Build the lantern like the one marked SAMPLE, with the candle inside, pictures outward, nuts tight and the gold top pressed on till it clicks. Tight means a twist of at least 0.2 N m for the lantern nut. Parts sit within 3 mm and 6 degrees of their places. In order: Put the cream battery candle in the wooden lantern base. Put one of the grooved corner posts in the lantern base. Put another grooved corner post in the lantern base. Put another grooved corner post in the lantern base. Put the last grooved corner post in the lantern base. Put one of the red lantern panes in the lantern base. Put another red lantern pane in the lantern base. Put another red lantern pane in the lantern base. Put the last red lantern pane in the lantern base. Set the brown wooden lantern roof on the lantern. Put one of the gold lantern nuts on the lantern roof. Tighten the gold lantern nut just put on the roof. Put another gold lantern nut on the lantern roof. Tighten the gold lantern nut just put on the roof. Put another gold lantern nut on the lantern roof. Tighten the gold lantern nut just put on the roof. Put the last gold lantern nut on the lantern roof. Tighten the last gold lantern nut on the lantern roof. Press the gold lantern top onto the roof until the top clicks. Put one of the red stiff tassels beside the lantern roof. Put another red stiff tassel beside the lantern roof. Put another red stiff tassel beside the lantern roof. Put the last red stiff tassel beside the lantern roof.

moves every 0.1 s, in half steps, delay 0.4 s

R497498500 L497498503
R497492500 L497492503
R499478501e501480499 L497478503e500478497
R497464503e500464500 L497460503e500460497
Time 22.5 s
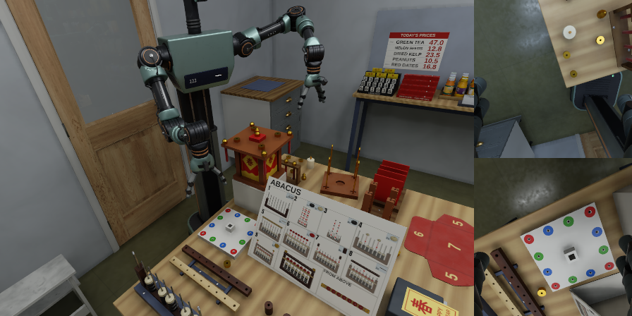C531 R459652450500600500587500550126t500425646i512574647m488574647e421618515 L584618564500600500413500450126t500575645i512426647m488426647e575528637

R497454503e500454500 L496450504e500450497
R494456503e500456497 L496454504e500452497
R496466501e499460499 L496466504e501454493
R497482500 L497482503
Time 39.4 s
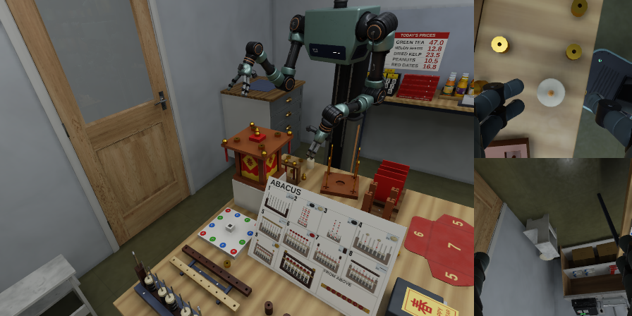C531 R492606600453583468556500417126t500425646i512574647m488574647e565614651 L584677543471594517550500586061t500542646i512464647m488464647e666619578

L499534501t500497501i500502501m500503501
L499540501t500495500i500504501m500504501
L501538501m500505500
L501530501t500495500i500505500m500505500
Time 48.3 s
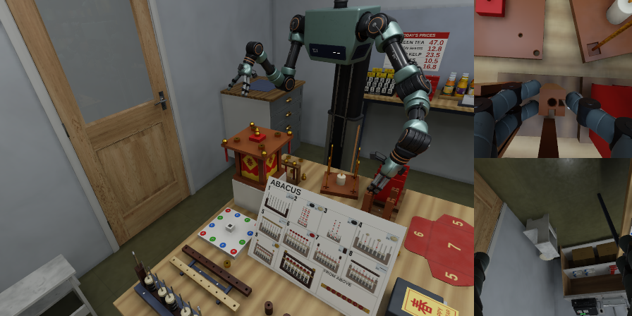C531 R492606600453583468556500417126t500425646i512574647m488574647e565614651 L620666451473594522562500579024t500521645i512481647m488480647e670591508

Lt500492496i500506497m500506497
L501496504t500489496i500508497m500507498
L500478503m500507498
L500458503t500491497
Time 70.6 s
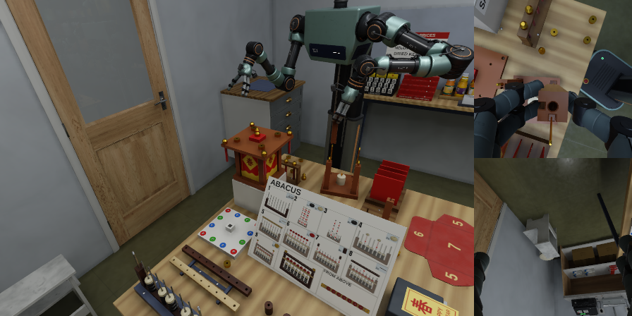C531 R492606600453583468556500417126t500425646i512574647m488574647e565614650 L600620518468594512539502592017t500517645i512483647m488483646e698567506

L501506501500498500500
L503508503501498501500
L503510503
L503508503
L501506501
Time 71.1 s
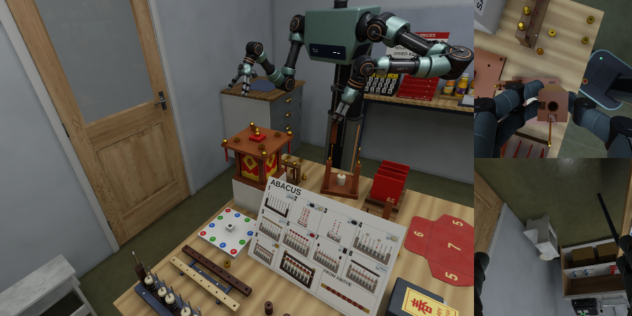C531 R492606600453583468556500417126t500425646i512574647m488574647e565614650 L600621518468594512539501592017t500517645i512483647m488483646e698569507

L501506501
L503508503
L501506504
hold
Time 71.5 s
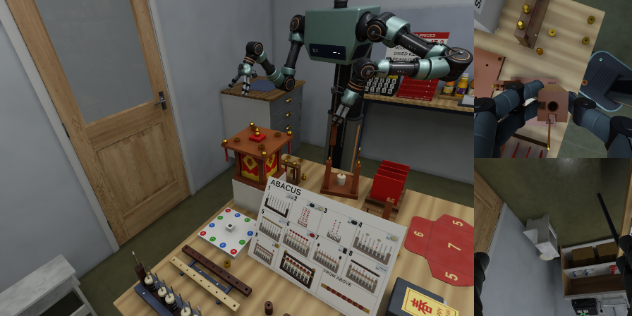C531 R492606600453583468556500417126t500425646i512574647m488574647e565614650 L600623518468594513538501592017t500517645i512483647m488483646e699570507

hold
L503514503
L503536503
L503562503
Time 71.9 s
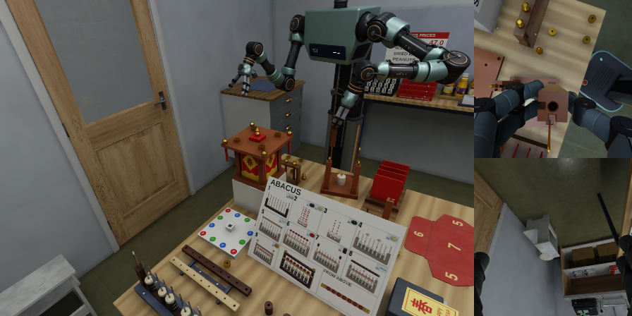C531 R492606600453583468556500417126t500425646i512574647m488574647e565614650 L600625518468594513538500592017t500517645i512483647m488483646e699573509

L501580501
L500592503
L501594504
L503590503
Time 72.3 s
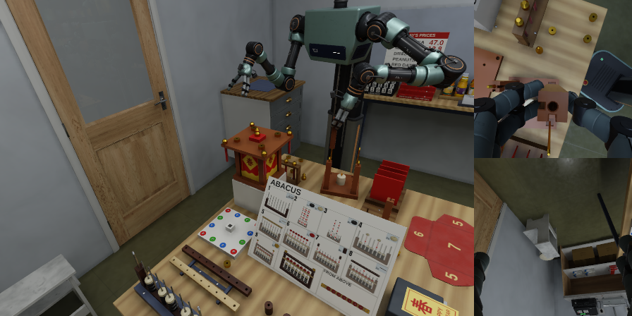C531 R492606600453583468556500417126t500425646i512574647m488574647e565614650 L600629518468594513538500592017t500517645i512483647m488483646e699579513

L501584501
L501564501
L503548503
L501530501
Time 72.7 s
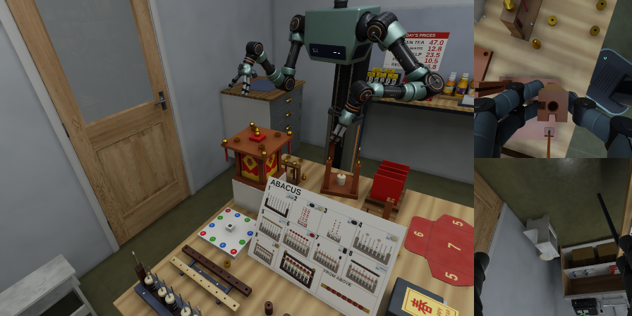C531 R492606600453583468556500417126t500425646i512574647m488574647e565614650 L600647518468594513538500592017t500517645i512483647m488483646e696598531

L501520501
L501514501
L501512501
L501506501
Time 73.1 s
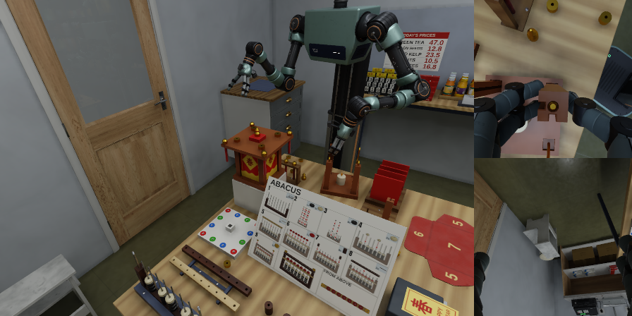C531 R491606600453583468556500417126t500425646i512574647m488574647e565614650 L600663518468594513538500592017t500517645i512483647m488483646e692607543

hold
hold
Lt500495499i500504499m500504499
L501498501t500501500i500501500m500501500
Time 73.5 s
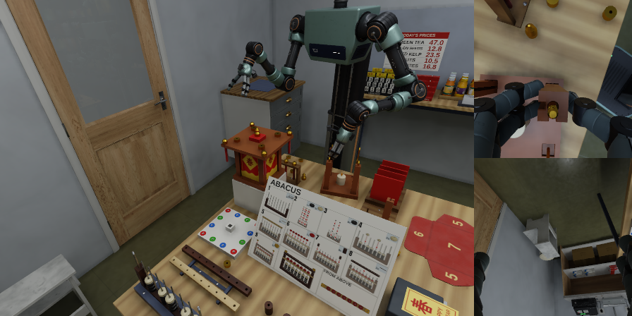C531 R492606600453583468556500417126t500425646i512574647m488574647e565614650 L600666518468594513538500592017t500517645i512483647m488483646e691608544

Lt500502500i500498500m500499500
Lt500502500i500497500m500497500
Lt500503500i500496500m500496500
Lt500503500i500496500m500496500
Lt500503500m500498500
L501490501i500499500m500499500
L501474501
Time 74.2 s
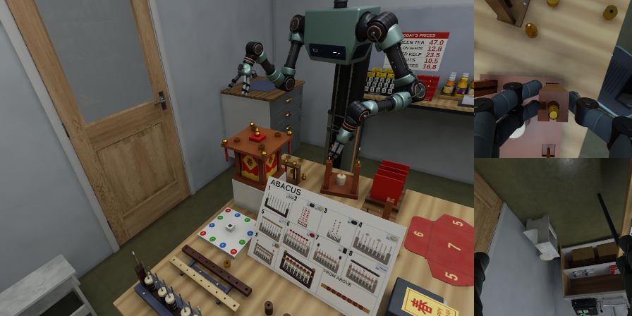C531 R492606600453583468556500417126t500425646i512574647m488574647e565614650 L600666518468594513538501592022t500520646i512480647m488481647e691608544

L501456501t500503500i500498500m500497500
L501442501
L506436497500498500500i500498500
L514444486500492500500
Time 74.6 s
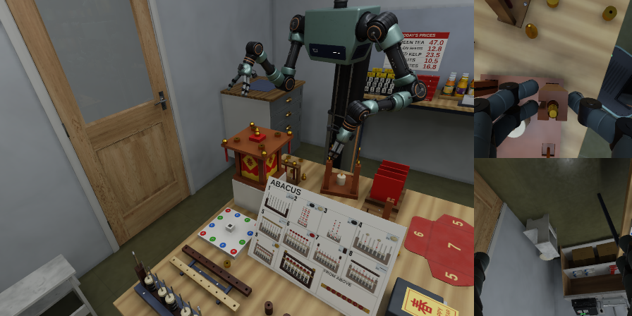C531 R492606600453582468556500417126t500425646i512574647m488574647e565614650 L600665518468594513538501592028t500523646i512477647m488478647e691607544

L524456468500484500500
L531466446500476500500
L534470432501470499500
L528476412500464497500
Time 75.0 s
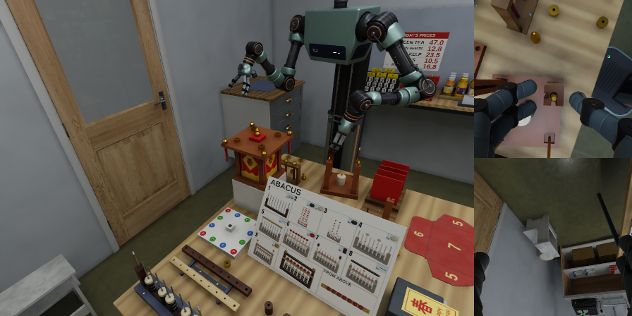C531 R491606600453582468556500417126t500425646i512574647m488574647e565614650 L601653517468594512537501593033t500526646i512476647m488475647e695602537

L517480393499458499500
L512488378497452500500
L512494378499452501500
L520504376499450501500
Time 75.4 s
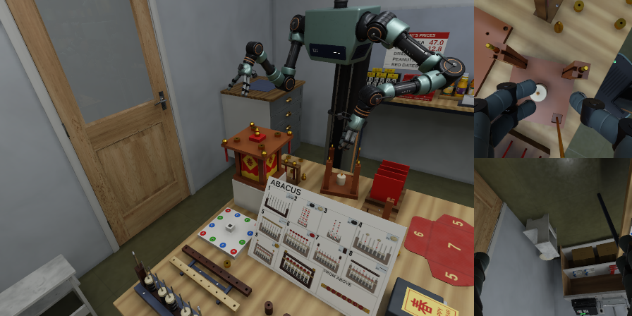C531 R492606600453582468556500417126t500425646i512574647m488574647e565614650 L607647505467594507520500598033t500526646i512475647m488475647e703581518

L529510378500450500500
L534516378500448500500
L534518381497448500500
L531520381497448500500
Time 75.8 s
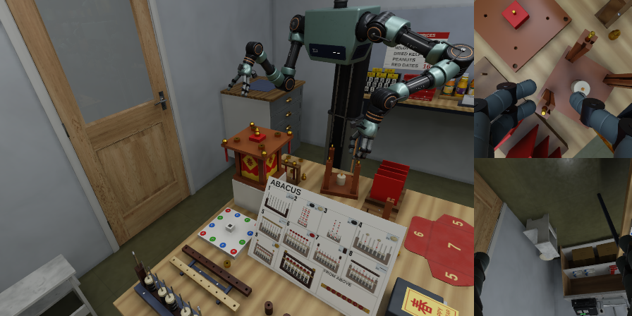C531 R491606600453583468556500417126t500425646i512574647m488574647e565614650 L610645479467594495486500599034t500526646i512475647m488475647e702567508

L529522381497448500500
L523524393497454500500
L517524410497460500500
L513526436500470500500
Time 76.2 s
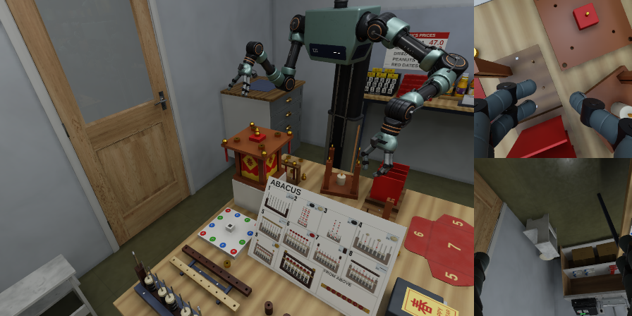C531 R492606600453582468556500417126t500425646i512574647m488574647e565614651 L617649452471594483450500587034t500526646i512475647m488475647e697575509

L507526465499482499500
L504520484499492499500
hold
hold
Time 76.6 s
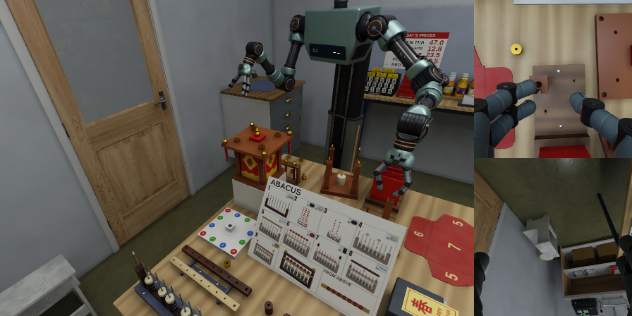C531 R492606600453583468556500417126t500425646i512574647m488574647e565614651 L622654430477594475425499567034t500526646i512475647m488475647e684586509

hold
L500498503
L499510504
L499524504497498500500t500495500i500505500m500505500
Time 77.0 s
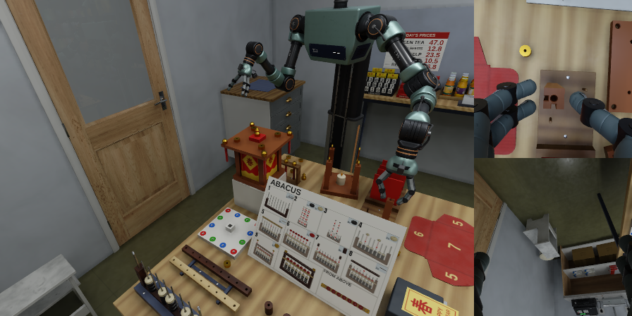C531 R492606600453583468556500417126t500425646i512574647m488574647e565614651 L623658426479594474422500562034t500526646i512475647m488475647e677589508

L500532503t500494500i500506500
L501534504i500506500m500505500
L501528504t500494500i500506500m500505500
L501522504t500494500i500506500m500505500
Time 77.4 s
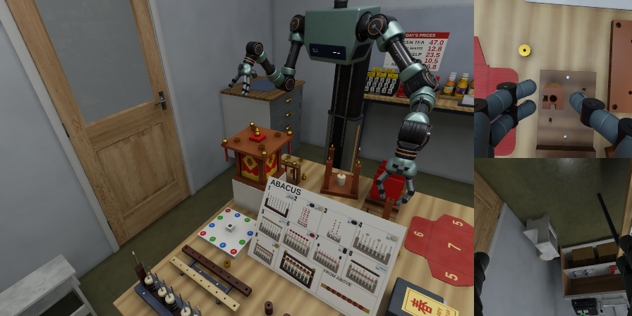C531 R492606600453583468556500417126t500425646i512574647m488574647e565614651 L623660427479594474422500562033t500526646i512475647m488475647e677589509

L500510503t500494500i500506500m500505500
Lt500497499i500503499m500502499
Lt500494497i500505498m500505498
Lt500490495i500508496m500508497
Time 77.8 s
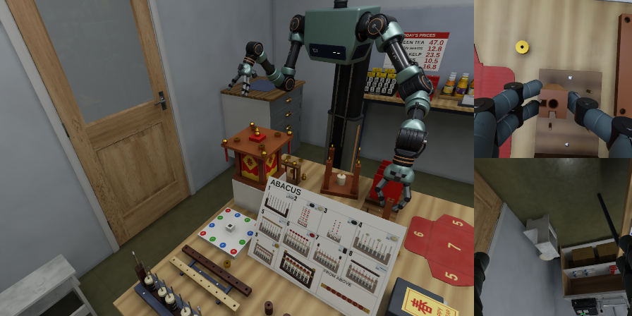C531 R492606600453583468556500417126t500425646i512574647m488574647e565614651 L622667427479594473421500562020t500519646i512482647m488481647e674592510

hold
Lt500489496i500508497m500508497
L500488503
L501468504
L501452507500506500500
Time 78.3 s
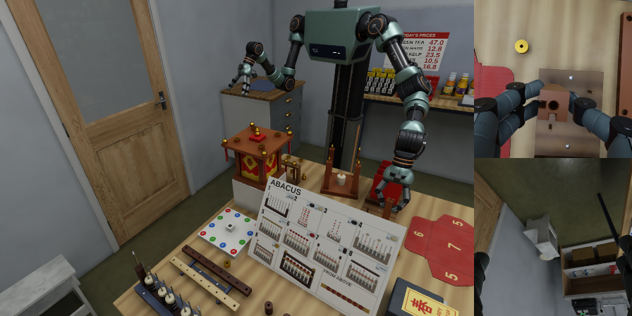C531 R492606600453583468556500417126t500425646i512574647m488574647e565614651 L623668427479594472421501562018t500517645i512484647m488482647e673593510

L503446517500516500500
L501442535500538500500
L501438558501566501500
L500436576500586503500
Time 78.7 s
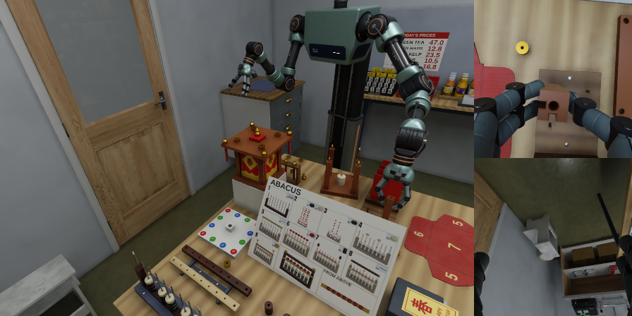C531 R492606600453583468556500417126t500425646i512574647m488574647e565614651 L622664427479594472422501562017t500517645i512484647m488483646e674592510

L498434586500598503500
L496434589503604503500
L494430588504606501500
L498434583504604501500
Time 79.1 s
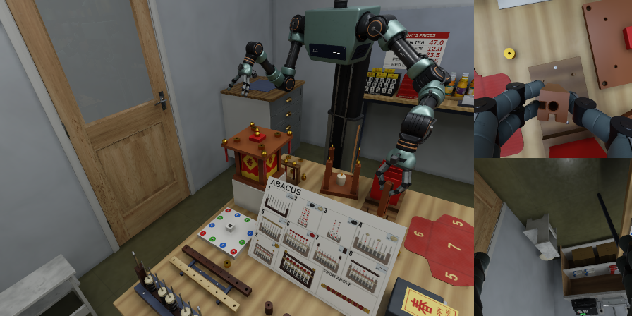C531 R492606600453583468556500417126t500425646i512574647m488574647e565614651 L622651437469594484454500589017t500517645i512484647m488483646e690580508

L503434585504606499500
L508438588504606499500
L510444589504604499500
L511452596503604497500
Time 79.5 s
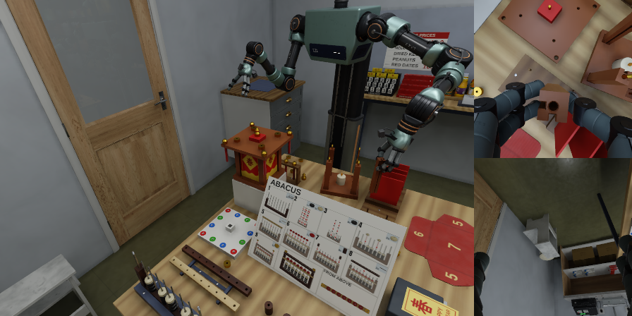C531 R492606600453583468556500417126t500425646i512574647m488574647e564614651 L621638456466594510526499597017t500517645i512484647m488483646e697565504

L508460605501604499500
L508466607501600501500
L511466610501596504500
L513470603500584506500
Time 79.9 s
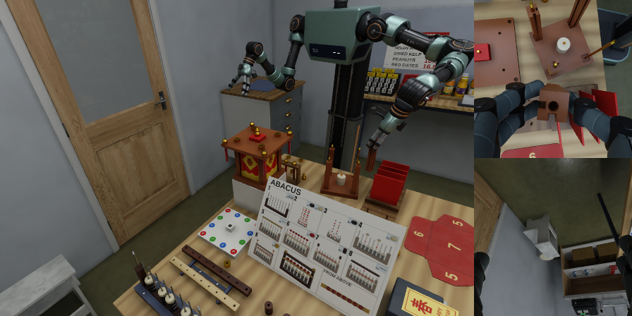C531 R492606600453582468556500417126t500425646i512574647m488574647e565614651 L622628472482593530580496560017t500517645i512484647m488483646e696561502

L514476585500566506500
L513486564500548506500
L510498541501530504500
L506504523503516503500
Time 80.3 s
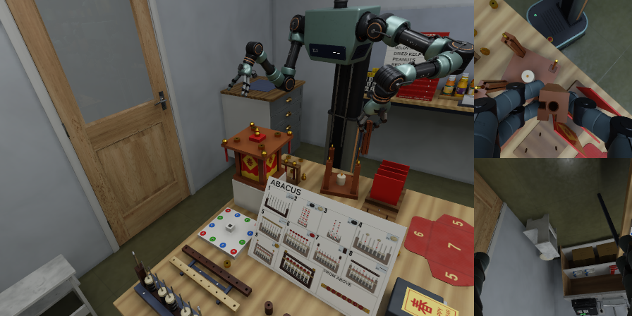C531 R491606600453583468556500417126t500425646i512574647m488574647e565614651 L625621496507594534599498486017t500517645i512484647m488483646e696560502

L503502511
L501500504
hold
hold
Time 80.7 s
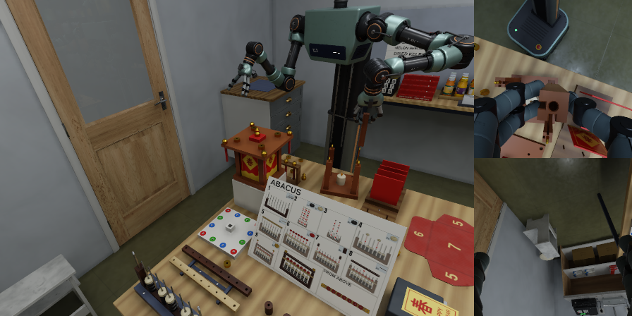C531 R492606600453583468556500417126t500425646i512574647m488574647e565614650 L626620505512594532593501462017t500517645i512484647m488483646e697557501

L501500504497498500500
L501504504497492500500
L503508503497490500500
L503508503
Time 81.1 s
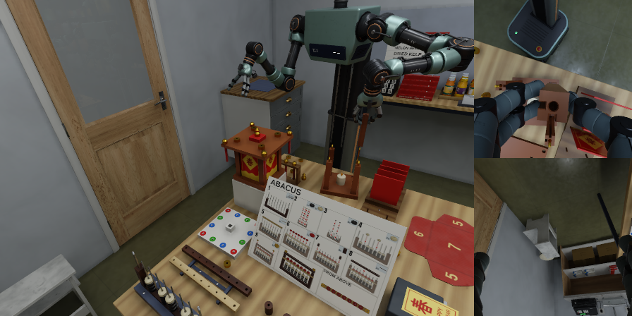C531 R492606600453583468556500417126t500425646i512574647m488574647e565614650 L626620506512594533592501461017t500517645i512484647m488483646e697559502

L503508503
L501506504
L503506503
L501506504
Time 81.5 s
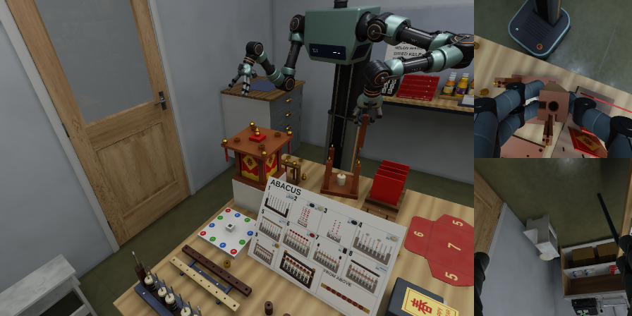C531 R492606600453582468556500417126t500425646i512574647m488574647e565614650 L626622506511594532594501465017t500517645i512484647m488483646e697556501

L503506503
hold
hold
hold
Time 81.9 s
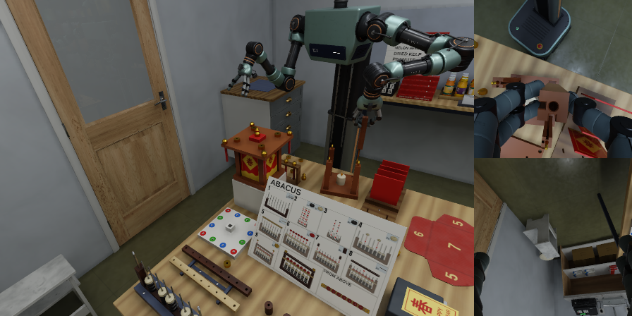C531 R492606600453583468556500417126t500425646i512574647m488574647e565614650 L626624506511594532594501466017t500517645i512484647m488483646e698559502

hold
hold
L501496504
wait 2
L503514506
L503534506
L501562504
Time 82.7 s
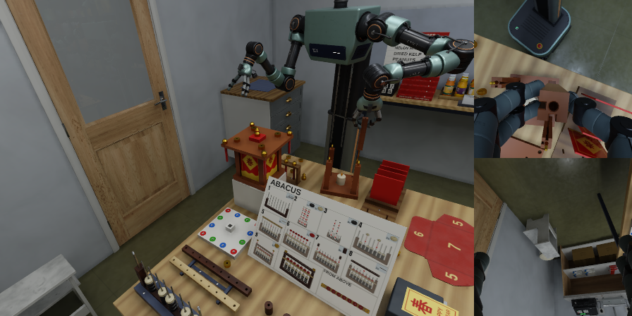C531 R492606600453583468556500417126t500425646i512574647m488574647e565614650 L626625506511594532594501466017t500517645i512484647m488483646e698561503

L501582501
L501592504
L501592504
L500590503
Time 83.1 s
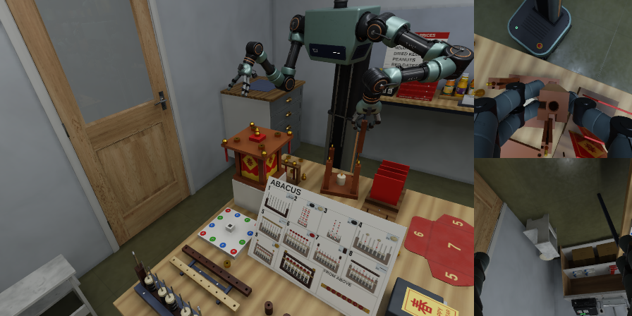C531 R492606600453583468556500417126t500425646i512574647m488574647e565614650 L626630506511594532594501465017t500517645i512484647m488483646e698567505

L501584504
L501566504
L503548503
L503530503
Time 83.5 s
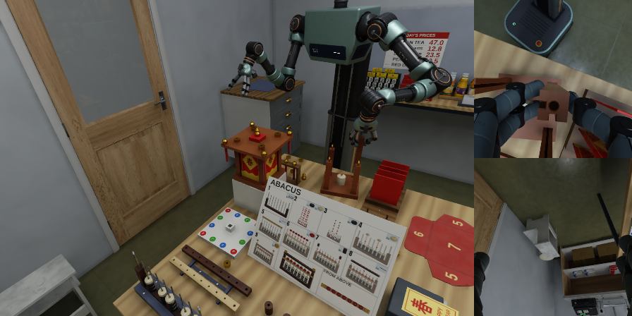C531 R492606600453583468556500417126t500425646i512574647m488574647e565614650 L626649506511594532594501466017t500517645i512484647m488483646e694589518

L503520503
L501516501
L501512501
L500506503
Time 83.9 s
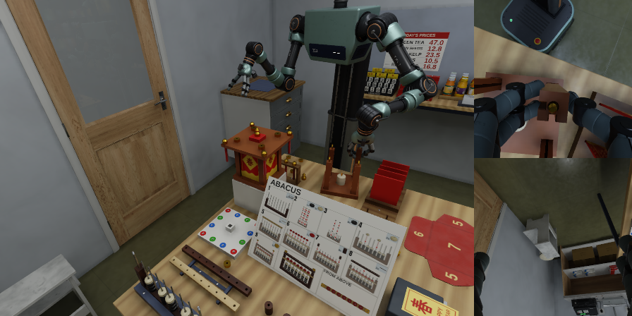C531 R492606600453583468556500417126t500425646i512574647m488574647e565614650 L626663506511594532594501466017t500517645i512484647m488482646e689600527

hold
hold
hold
Lt500495498i500504499m500504499
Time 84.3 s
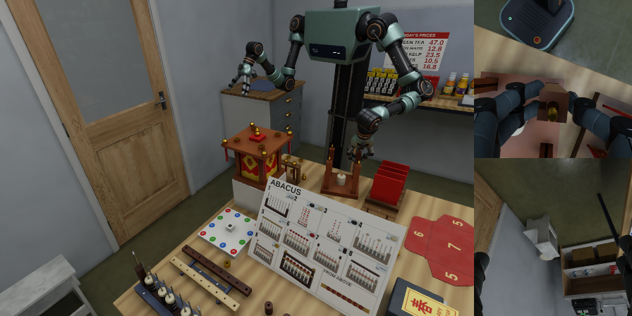C531 R492606600453583468556500417126t500425646i512574647m488574647e565614650 L626666506511594532594501465017t500517645i512483647m488482646e688602529

L503498503t500501500i500501500m500501500
Lt500501500i500498500m500498500
Lt500502500i500497500m500497500
Lt500503500i500496500m500496500
Lt500504500i500496500m500496500
Lm500498500
hold
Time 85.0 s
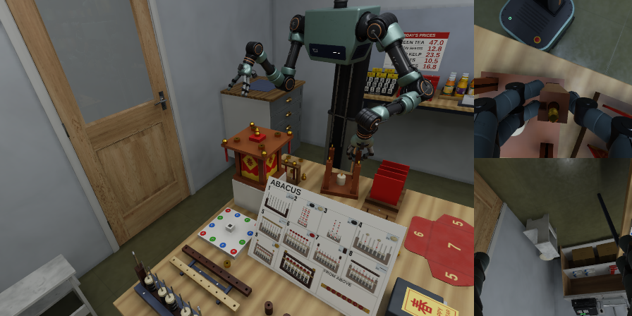C531 R492606600453583468556500417126t500425646i512574647m488574647e565614650 L626666506511594532594501466021t500519646i512482647m488481647e688602529

L500498500
hold
L499498501
hold
hold
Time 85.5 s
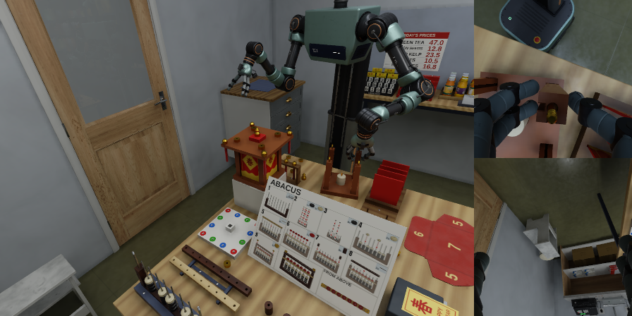C531 R492606600453582468556500417126t500425646i512574647m488574647e565614650 L627666506511594532594501466029t500523646i512478647m488477647e688602529

hold
L501484501
L501468501
L501452501
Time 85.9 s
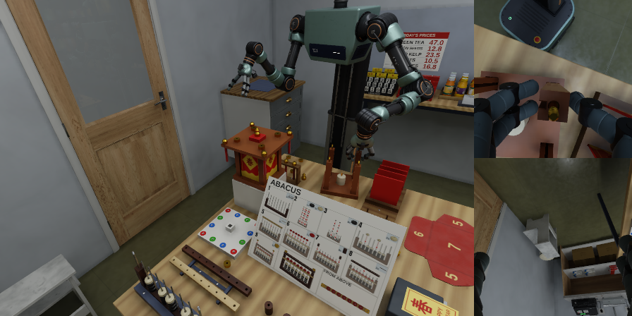C531 R492606600453583468556500417126t500425646i512574647m488574647e565614650 L626666506511594532594501466029t500523646i512478647m488477647e687602529

L501442504
L501434504
L501434504
L501448501
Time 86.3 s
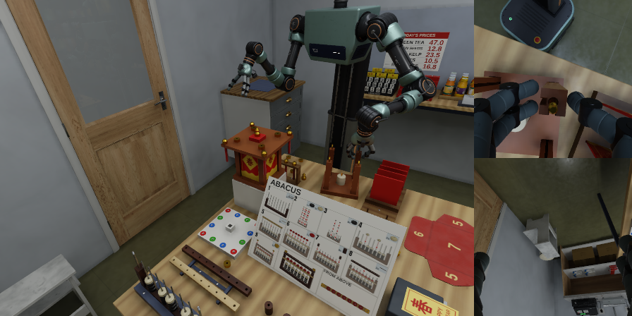C531 R492606600453583468556500417126t500425646i512574647m488574647e565614650 L626662506511594532594501466029t500523646i512478647m488477647e688600527

L501464501
L500480503
hold
hold
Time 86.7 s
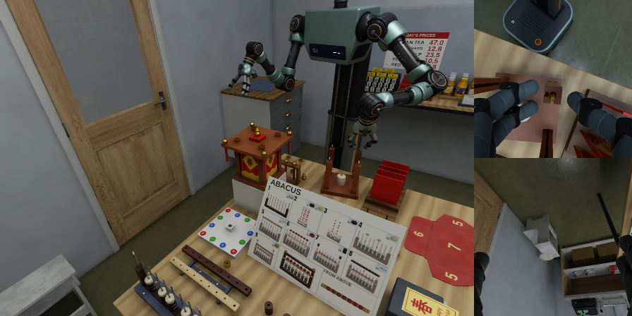C531 R492606600453582468556500417126t500425646i512574647m488574647e565614650 L626649506511594531594501465029t500523646i512478647m488477647e693593520

hold
B501497504
B506487515
B513473530
B520460544
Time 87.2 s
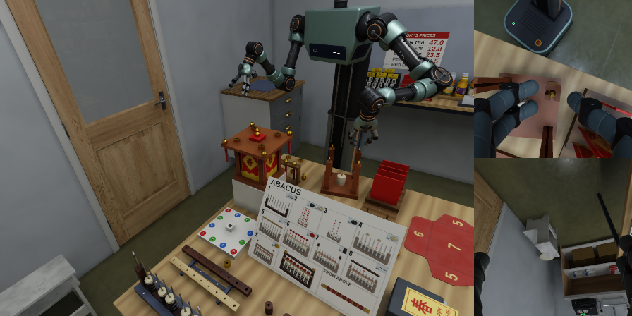C531 R492606600453583468556500417126t500425646i512574647m488574647e565614650 L626646506511594532594501466029t500523646i512478647m488477647e694589517

B524451553
B526447557
B525449555
B522456549
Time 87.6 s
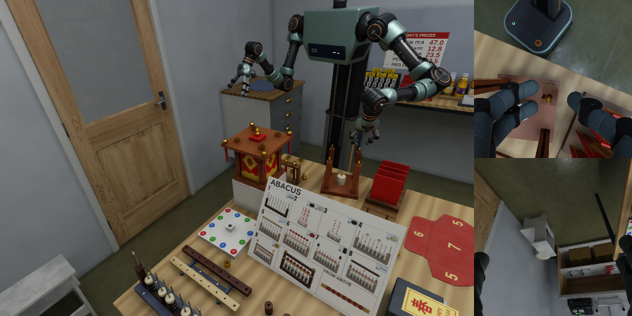C531 R490605596454582467560501420126t500425646i512574647m488574647e559614651 L628646508509594532595501470029t500523646i512478647m488477647e693589523

B516468537
B509481522
hold
hold
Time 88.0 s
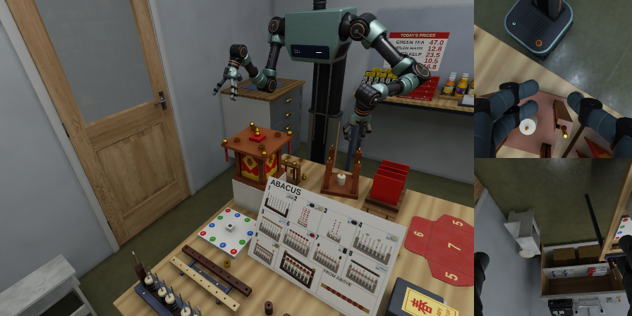C531 R472606586461583459572500430126t500425646i512574647m488574647e535614649 L623646520505594533599500485029t500523646i512478647m488477647e688589544

hold
hold
hold
hold
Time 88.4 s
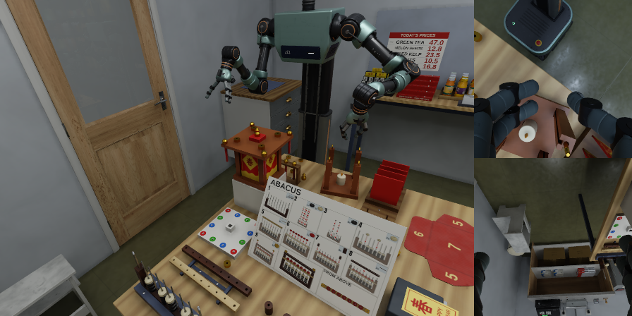C531 R467606578464583457577500436126t500425646i512574647m488574647e525614646 L622646524502594533600500492029t500523646i512478647m488477647e686588553

R496500504 L506492489497490500500t500495500i500506500m500505500 B500500500
L523490469492478500500
L543488438484462499500t500495500i500506500m500505500
L553490417482450499500t500498499i500502499m500501499
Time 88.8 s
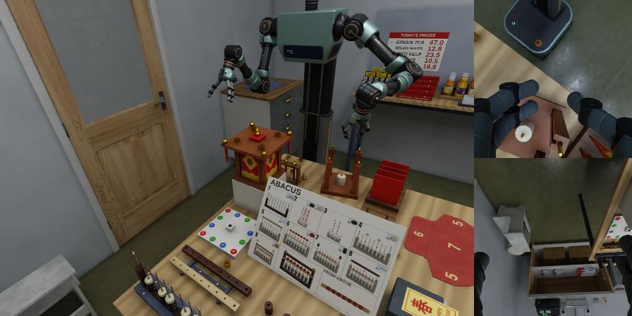C531 R469605578463582457577500436126t500425646i512574647m488574647e525614646 L624646524502594533600501492029t500523646i512478647m488477647e686589553

L558502397480438494500t500495499i500504499m500504499
L557518393479434490500t500498500i500502500m500501500
L555528394479434487500t500495499i500504499m500504499
L554532398480438486500t500501501i500499501m500501501
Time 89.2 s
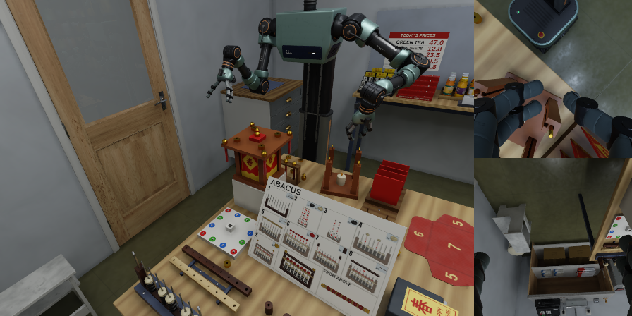C531 R469606578463582457577500436126t500425646i512574647m488574647e525614646 L629645514497596526599500512018t500518646i512483647m488482647e694570546

L550532411484444487500
L543530427487454487500
L527526453490470490500i500499500
L511524477494482494500t500501500
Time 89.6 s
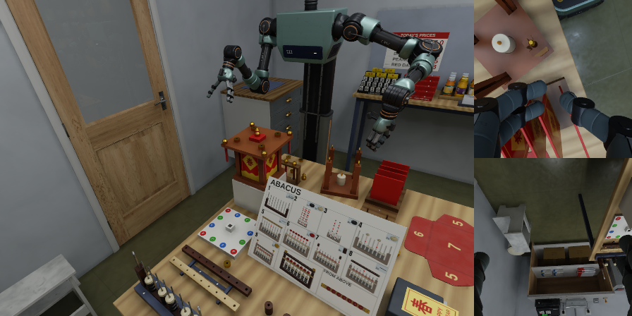C531 R469606578463583457577500436126t500425646i512574647m488574647e525614646 L640648494495599512586498550013t500515645i512486646m488484646e694568544

L503514494
hold
L499498504
hold
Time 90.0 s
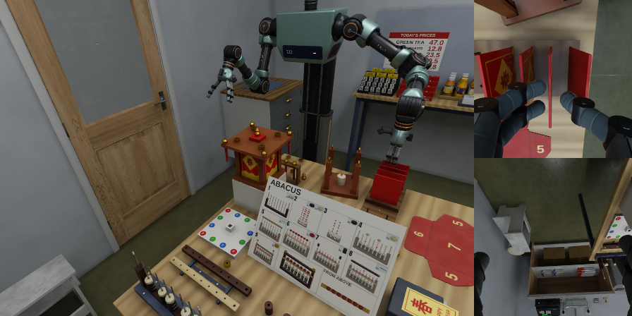C531 R469606578463583457577500436126t500425646i512574647m488574647e525614646 L649655477500600503565498576014t500516646i512485647m488485647e687580544

hold
hold
L501506501497500500500
L504516501496500501500
